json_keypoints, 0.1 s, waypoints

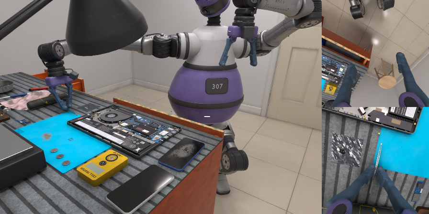R 316 -675 785, 15 14 -98, 69 -72 0, 3. L 443 -45 968, 0 0 -100, 0 100 0, 100. Camera 1191 -418 1126, -92 13 -38, 13 99 1
{"right": {"points": [298.0, -692.2, 902.3, 307.7, -666.9, 784.8, 323.5, -683.5, 784.8]}, "left": {"points": [442.9, -45.2, 1087.9, 442.8, 14.7, 967.8, 443.0, -105.3, 967.9]}}

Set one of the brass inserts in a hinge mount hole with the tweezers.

{"right": {"points": [301.9, -687.2, 902.1, 310.8, -660.8, 784.6, 328.7, -679.9, 784.6]}, "left": {"points": [442.7, -45.3, 1088.0, 442.6, 14.6, 968.0, 442.8, -105.4, 968.1]}}
